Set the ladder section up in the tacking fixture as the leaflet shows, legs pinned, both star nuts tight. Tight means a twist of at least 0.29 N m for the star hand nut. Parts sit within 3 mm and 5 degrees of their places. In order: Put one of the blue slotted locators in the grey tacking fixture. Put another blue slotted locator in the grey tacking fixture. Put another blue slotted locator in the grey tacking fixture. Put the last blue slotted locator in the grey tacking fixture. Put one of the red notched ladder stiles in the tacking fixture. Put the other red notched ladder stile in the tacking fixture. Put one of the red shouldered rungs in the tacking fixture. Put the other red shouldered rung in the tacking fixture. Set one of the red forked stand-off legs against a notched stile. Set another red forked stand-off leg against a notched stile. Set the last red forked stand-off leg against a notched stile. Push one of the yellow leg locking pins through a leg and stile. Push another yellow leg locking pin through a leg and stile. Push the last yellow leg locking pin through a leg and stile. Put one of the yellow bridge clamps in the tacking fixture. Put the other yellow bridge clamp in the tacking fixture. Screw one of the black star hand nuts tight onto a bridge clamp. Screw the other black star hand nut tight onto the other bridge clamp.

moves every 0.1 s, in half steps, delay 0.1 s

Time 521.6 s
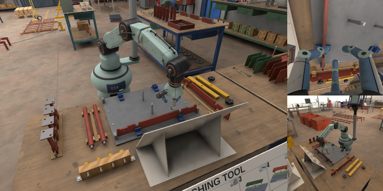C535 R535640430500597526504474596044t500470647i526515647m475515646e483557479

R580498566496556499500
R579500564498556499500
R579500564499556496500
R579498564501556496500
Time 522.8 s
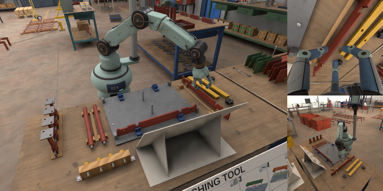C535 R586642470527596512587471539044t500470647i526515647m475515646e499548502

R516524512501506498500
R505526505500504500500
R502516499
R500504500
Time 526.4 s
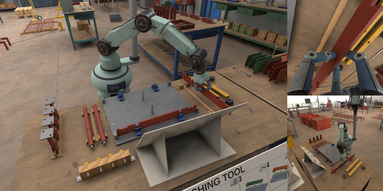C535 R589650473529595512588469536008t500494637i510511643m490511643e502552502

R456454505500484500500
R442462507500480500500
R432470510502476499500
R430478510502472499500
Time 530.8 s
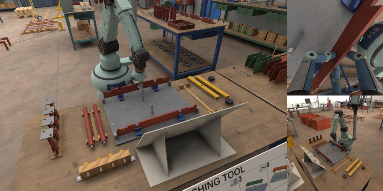C535 R487650488488595530466468589008t500494637i510511643m490511643e462519507

R499502498
R498502499
R496502499
R498500501
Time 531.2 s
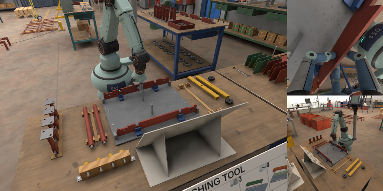C535 R486653488488595529466468589008t500494637i510511643m490511643e463520506

R500500500
R502502499
R502504499
R500502500
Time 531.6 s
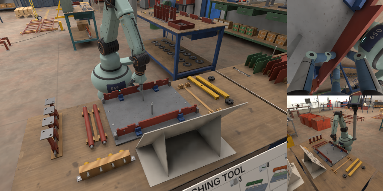C535 R486655488488595529466468589008t500494637i510511643m490511643e464521505

R500502500
R500500500
hold
hold
R499506502t500510493i496494497m503494497
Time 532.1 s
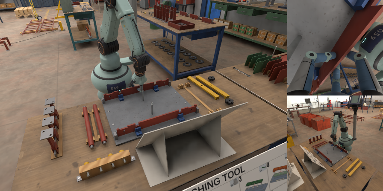C535 R486656488488595529466468589008t500495637i510511643m490512643e464521504

Rt500500501i499500500m500500501
Rt500497501i502501501m498501501
Rt500495501i505501500m496501500
R499504502t500488504i511502501m491502501
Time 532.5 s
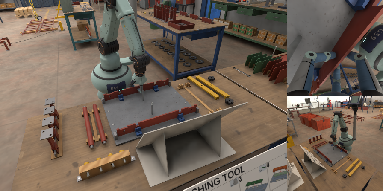C535 R486656488488595529466468589012t500493637i510513643m489513643e465522504

Rt500481507i513502502m488502502
Rt500480508i511502503m489501503
Rt500488505
Ri504500502m496500502
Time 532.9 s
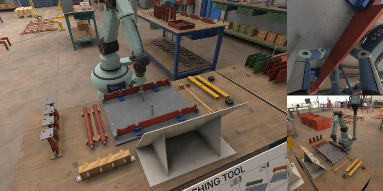C535 R486657489488595530466468589038t500473645i523515645m478515645e465522503

Rt500499501m497500501
R500496500
R500482500i501500500
R500464500
R500450500
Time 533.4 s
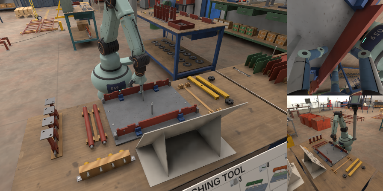C535 R486655488488595529466468589043t500471646i526515647m474515646e464521505

R500442500
R500448500
R500460500
R500480500
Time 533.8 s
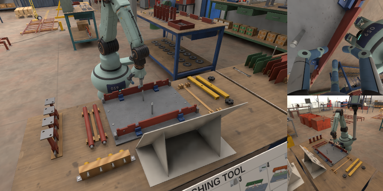C535 R486643489488595529466469589044t500471646i526515647m474515646e458516512

hold
R500500500
hold
R497500497t500493500i505503500m495503500
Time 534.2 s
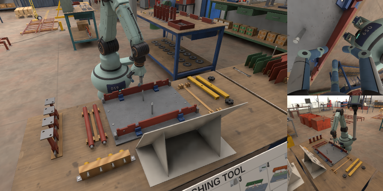C535 R486641489488595529466468589044t500471646i526515647m474515646e457515513

R485500483499504502500t500482500i516509500m484509500
R470500466497512503500t500480500i517510500m483510500
R454500450494522502500t500486500
R440498437491528504500
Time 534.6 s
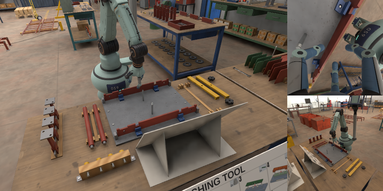C535 R483641485488595529470469590070t500456647i537521647m463521647e456515512

R434498431489536505500
R433500427489542505500
R431500425489546505500
R431500427487548506500
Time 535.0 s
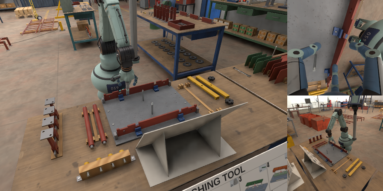C535 R469641470493597525497475597084t500450646i543525647m457525646e451515508

R431500427487552506500
R431500427489554505500
R431500425488556503500
R431500425490556503500
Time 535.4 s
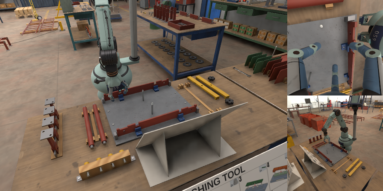C535 R452640452500598518540484590084t500450646i543525647m457525646e443518501

R431500427490554501500
R433502429492550500500
R439502435494544500500
R448504445496536499500
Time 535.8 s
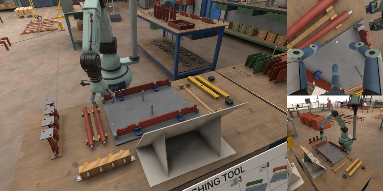C535 R438641437505599512570488571084t500450646i543525647m457525646e438521495

R457506454496530499500
R459510455496526499500
R459516453496526499500
R457522454498524499500
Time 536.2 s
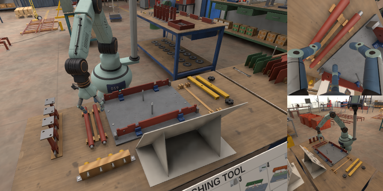C535 R428642426509599508585488552084t500450646i543525647m457525646e433526489

R466528464498520501500
R477532475498514501500
R486534487498510499500
R495534495
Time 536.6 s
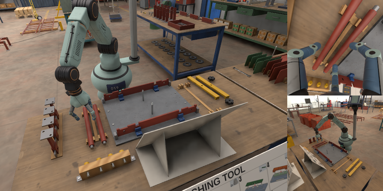C535 R420648418510599505592488538084t500450646i543525647m457525646e429532482

R499520498500502500500
hold
R500500500
hold
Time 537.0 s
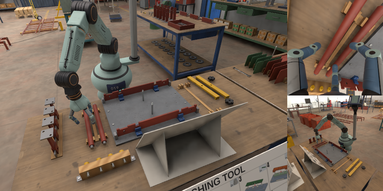C535 R419653417511599505593488536084t500450646i543525647m457525646e428535479

R500504500t500506500i495497500m505497500
R501522498498500501500t500512500i490494500m511494500
R503540497t500512500i490494500
R503546497t500512500i490494500m510494500
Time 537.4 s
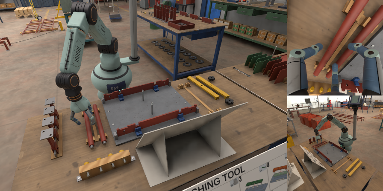C535 R420656417511599504593488536070t500458647i538522647m463521647e428536479

R501540498t500512500i490494500m510494500
R500524500t500512500i489494500m510494500
Rt500512500i489494500m510494500
Rt500512500i489494500m511494500
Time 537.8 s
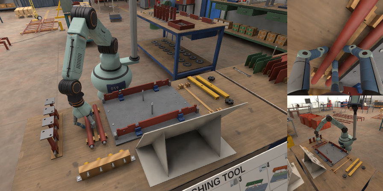C535 R420663416511599504593488536043t500472647i526515647m474515647e427540475

Rt500504500i489494500m511494500
Rt500505498i495497498m505497498
Rt500515492i485490490m515491490
Rt500524487i477485482m523485482
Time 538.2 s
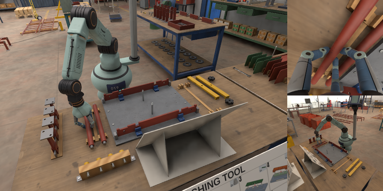C535 R420663416511599504593488536028t500475648i517511647m483511647e427540475

Rt500526485i475484481m524484481
Rt500527486i480484485m520484485
Rt500528485i487486490m513486490
Rm513486491
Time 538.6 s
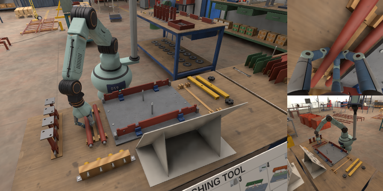C535 R420663416511599504593488536014t500477646i506509640m494509640e427540475

Rt500527486
hold
hold
Ri487485489m512485489
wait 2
Ri488484489m512484489
hold
R500496500
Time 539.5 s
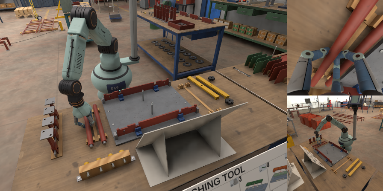C535 R420663416511599504593488536014t500476647i506509641m494509641e427540475

R500494500
hold
Rt500528485i489484490m511484490
hold
R500496500
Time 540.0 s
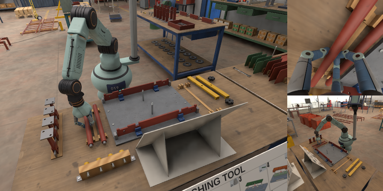C535 R420663416511599504593488536014t500476647i506509641m494509641e427540475

R500486500
R500474500
R501460502
R503444503i490483490m510483490
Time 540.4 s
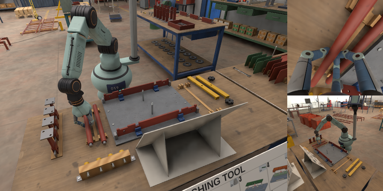C535 R420660416511599504593488536014t500476647i506509641m494509641e427539476

R512432507
R524428512
R540436518
R554446525
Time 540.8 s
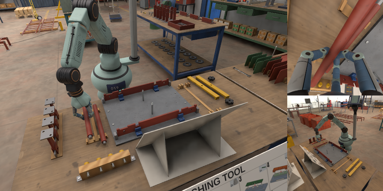C535 R423647418511599504593488536014t500476647i506508641m494508641e430531483

R568458532
R578470535t500529484m509483490
R585482540
R589490540
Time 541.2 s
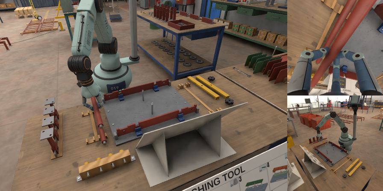C535 R437638424511599504593489536014t500476647i506508641m494508641e436524492

R592496542i491483491m508483491
R589500540
R585502540
R578506537
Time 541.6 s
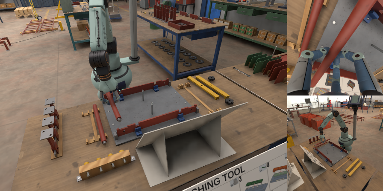C535 R457637433510599504593489536014t500476647i506508641m494508641e444520498

R564510531t500528486i485487487m515487488
R545514521499500498500
R526514512
R512512505
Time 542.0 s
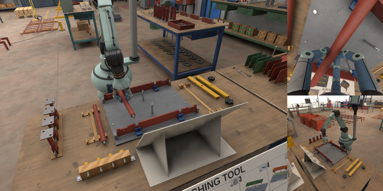C535 R472640440511599504593489536014t500476647i506509641m494509641e449519500

R504510501
R500510500
hold
hold
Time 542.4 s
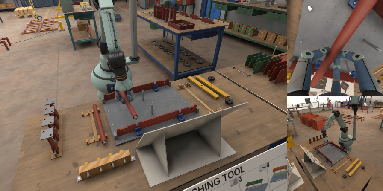C535 R473643441511599504593488536014t500476647i506509641m494509641e450520499

hold
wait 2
R500500500
hold
hold
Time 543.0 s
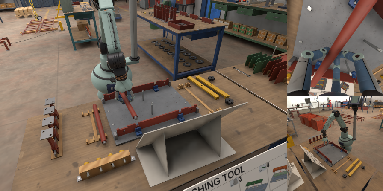C535 R473643440511599504593488536014t500476647i506509641m494509641e450520499

Ri486485488m514485488
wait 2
R500502500
R502506499502500501500
R504506499504500501500
R504506499504500501500
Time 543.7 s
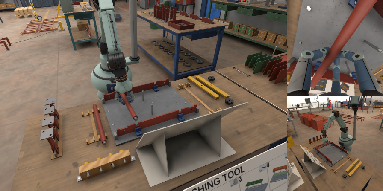C535 R473645440511599505593488536014t500476647i506509641m494509641e450522497

R502508499
R500508500
R500506500
R500506500
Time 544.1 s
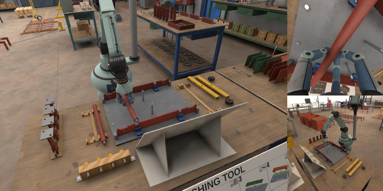C535 R474647440511599507593488536014t500476647i506509641m494509641e451523496

R500508500501500502500
R500508500
R500508500
R500508500
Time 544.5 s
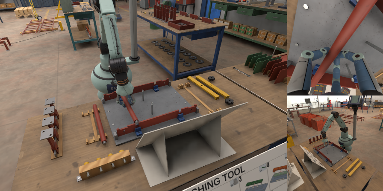C535 R474649440510599507593488536014t500476647i506509641m494509641e451524494

R500506500
R501506502
R499508502
R498508501
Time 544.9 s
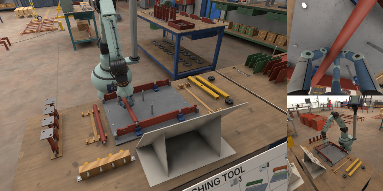C535 R474651440510599507593488536014t500476647i506509641m494509641e452525493

R500506500
R500506500
R500504500
hold
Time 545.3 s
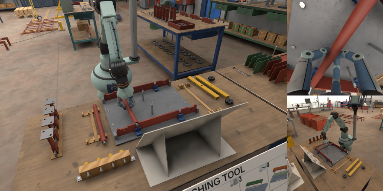C535 R474653440510599507593488536014t500477647i506509641m494509641e452526492

hold
R500498500
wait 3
R500498500
hold
hold
Ri487485488m513485488
R500500500t500520491i490490492m509490492
Rt500506498i498497498m502497498
Rt500499500i503501500m497501500
Rt500497500i505501501m496501501
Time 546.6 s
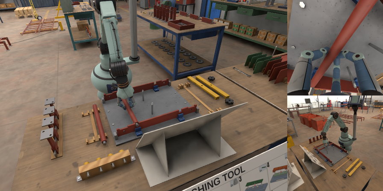C535 R474653440510599507593488536015t500476647i506509641m494509641e452526492

Rt500495500i508503501m492503501
Rt500482499i524510504m475510504
Rt500482499i531512504m469513504
Rt500489499i522508504m478508504
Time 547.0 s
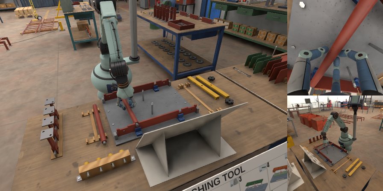C535 R474653440510599507593488536031t500469647i515513643m485513642e452526492

Rt500498500i510503502m490503502
Rt500502500
hold
hold
R500496500t500499500i501501500m499501500
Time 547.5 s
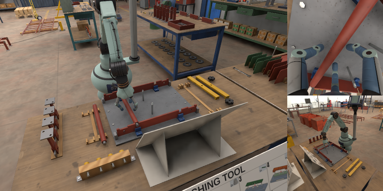C535 R474653440510599507593488536067t500459647i536520647m464521646e452526492

R500482500t500491500i508505500m492504500
R498466499
R488456495m494504500
R474456488
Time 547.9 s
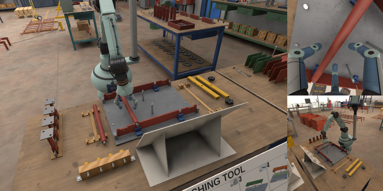C535 R473648440510599507593488536081t500451647i542524647m458524646e451524494

R446464477499500498500
R420474465
R406486457
R404498457498500501500
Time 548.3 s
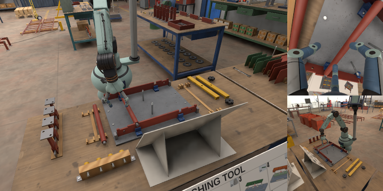C535 R460641434511599506593487536084t500450646i543525647m457525646e446521496

R404510457
R408520458498500501500
R427534468
R446546477498502501500
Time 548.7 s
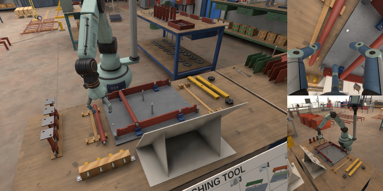C535 R439644425512599505592487536084t500450646i543525647m457525646e438525490

R472550487
R488544495498500501500
R498526499
hold
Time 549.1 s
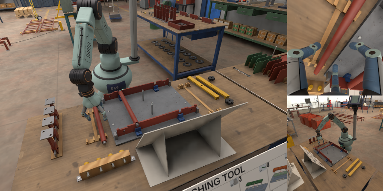C535 R434654423512599505593487535084t500450646i543525647m457525646e434531483

hold
hold
R501518498t500512500i490494500m510494500
R503536495
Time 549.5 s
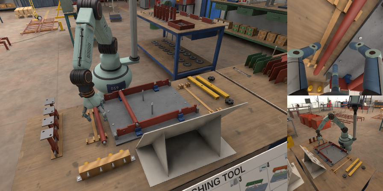C535 R434654423512599504593487535084t500450646i543525647m457525646e434531483

R501542496501500502500t500512500i490494500m510494500
R499536498t500512500i490494500m510494500
R500522500t500512500i490494500m510494500
Rt500512500i489494500m510494500
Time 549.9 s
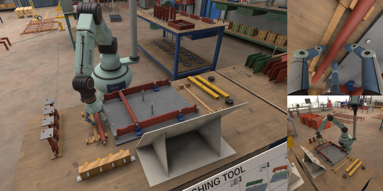C535 R434662422511599505593488535054t500466647i531518647m469518647e434536478

Rt500512500i489494500m510494500
Rt500512500i489494500m510494500
Rt500499500i490494500m510494500
Rt500507496i493495496m507496496
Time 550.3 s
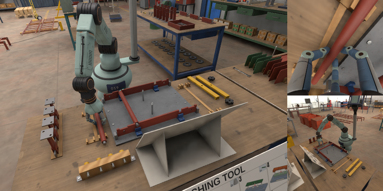C535 R434663422511599504593488535031t500476648i519512647m480512647e434536478

Rt500517491i483489489m517489489
Rt500528486i475485480m524485481
Rt500527486i477485482m522485483
Rt500528486i482485486m518485487
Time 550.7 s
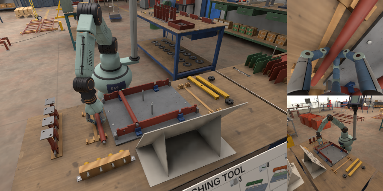C535 R434663422511599505593488535015t500476647i506509640m494509640e434537478

Ri486486489m514486489
hold
hold
hold
